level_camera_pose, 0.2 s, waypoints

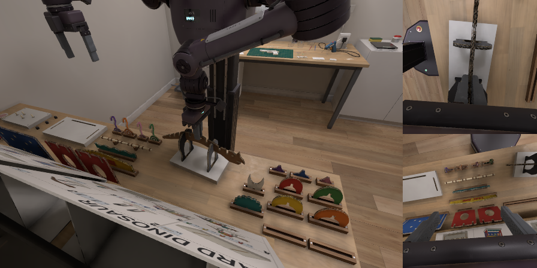R -397 162 620, 0 100 0, 90 0 -44, 110. L -31 432 517, 0 100 0, -50 0 -87, 6. Base. Camera 586, -3 64 77, 100 5 0
R401540405500600500590500456110 L492608379500600500450500413006 B500500500

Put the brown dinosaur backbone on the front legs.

L492608379500600500450500413021
